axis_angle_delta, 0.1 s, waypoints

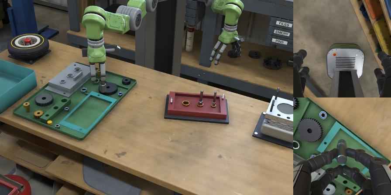R 392 -648 145, 0 -1 -100, 93 -37 0, 9, tips 18 -12 146, 18 12 146, -18 5 145, -18 -5 146. L 386 46 31, 0 0 -100, 0 -100 0, 126, tips 18 74 147, 18 -74 147, -18 -74 147, -18 74 147. Base. Camera 1546 -1172 984, -67 44 -60, 54 84 2

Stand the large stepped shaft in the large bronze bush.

right position: 4.6 7.3 0.0; rotation: 0.88 0.00 -0.48 1.0; gripper: 0.0; thumb: 0.0 2.0 -1.0; index: 0.0 -2.9 -1.6; middle: 0.0 -2.8 -1.8; ring: 0.0 2.9 -1.8
left position: 0.0 0.1 0.0; rotation: -0.82 -0.57 -0.04 0.2
base: 0.0 0.0 0.1
